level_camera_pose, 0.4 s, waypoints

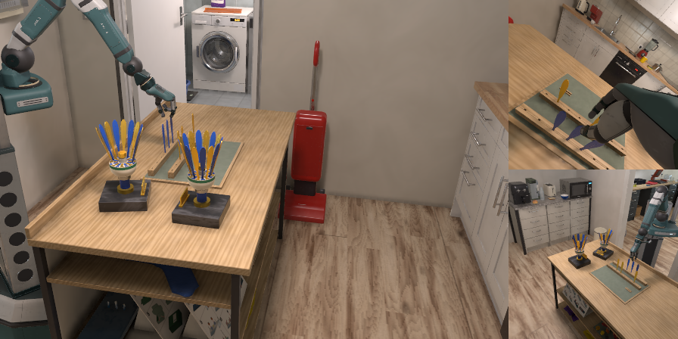R -335 699 1888, 2 99 15, 99 1 -16, 9, tips 15 30 125, 15 64 125, 6 43 74. Base. Camera 882, 1 45 90, 100 -3 0
R416675722502599515599501484009t500500500i500500500m500500500 B500500500

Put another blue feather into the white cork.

R416680722503599514599498486002t500504500i500497500
